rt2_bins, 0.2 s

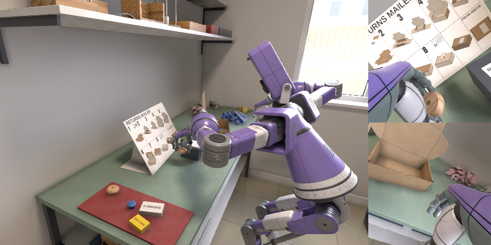R 351 -390 950, 0 1 -100, 100 8 0, 59, tips 15 10 124, 21 84 125, 4 84 125, -12 84 122. L 460 316 909, 1 1 -100, -95 -31 -1, 46, tips 15 -15 124, 24 -76 126, 6 -77 125, -10 -42 58. Base. Camera -183 1052 1410, 61 -71 -34, -75 -66 2

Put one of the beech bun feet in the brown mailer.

0 128 128 128 128 128 128 97 128 128 128 128 128 128 128 128 128 128 128 128 128 90 130 128 128 122 172 128 128 128 128 128 128 128 128 128 128 128 128 128 128 128
